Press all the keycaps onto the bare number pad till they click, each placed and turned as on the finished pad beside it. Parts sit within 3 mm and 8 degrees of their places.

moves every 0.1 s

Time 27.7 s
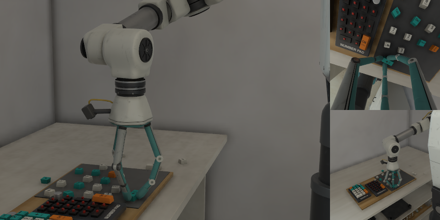C511 R481596503500600500540499592014t500487699i512506699m486507699e514494580

Rt500505499i493497498m508497498
hold
hold
Ri492497498
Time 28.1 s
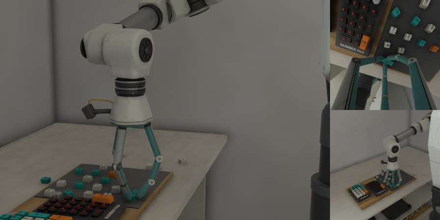C511 R481596503500600500540499592013t500489699i512506699m487507699e514494580

hold
hold
R501489499
R500480499
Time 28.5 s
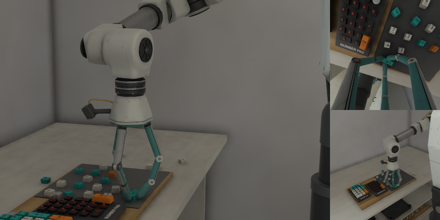C511 R481595503501600501540499592013t500489699i511506699m487507700e514494580

R495476497
R490480494500502500500
R483483492499514501500
R480486490499529501500e493497494
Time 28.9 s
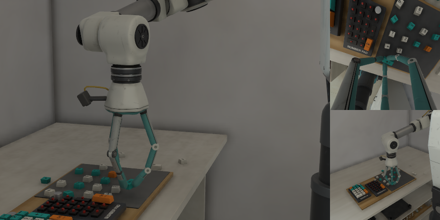C511 R478589502500600500543500590013t500489699i511506699m487507700e513491579

R476489488499543501500e492501492
R472493487499553501500e490505488
R470497486498558501500e490509486
R469499486498560501500
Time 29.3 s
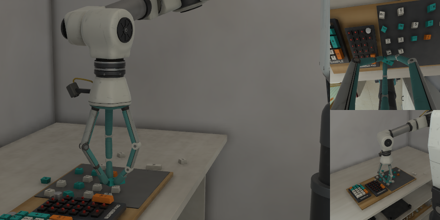C511 R470586498499600499583501556013t500489699i511506699m487507700e509492576

R470499486497561501500
R470499486497560502500
R473501487497553501500
R478502489498543501500
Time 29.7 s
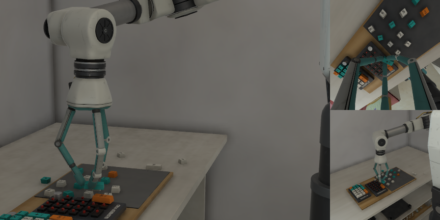C511 R460586494497600497600503494013t500489699i511506699m487507700e506496571

R486502493499527501500
R494501496t500503499m508496497
R499500498500505501500
hold
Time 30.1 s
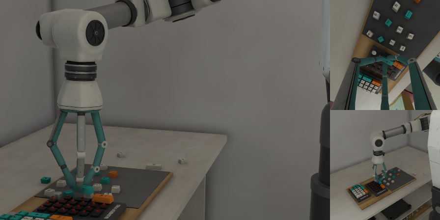C511 R456587492496600497596503471013t500489699i511506699m487507699e505497568

hold
R501499499500500500500
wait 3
R500503498500500499500
R500507498500500498500
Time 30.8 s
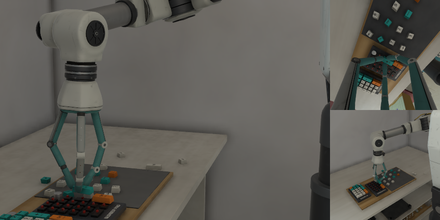C511 R456588492496600497596503471013t500488699i511506699m487507699e505498568

R500509498
R500508498t500502499i494498498m507498498
Rt500501500i498499500m502499500
Rt500499500i501500500m499500500
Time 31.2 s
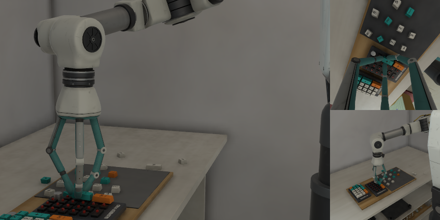C511 R456590492498600497596501471014t500488699i512506700m487507700e505499567

R501500499t500499500i501501500m499501500
Rt500498500i501501500m498501500
Rt500498500i502502500m498502500
Rt500497500i503503500m497502500
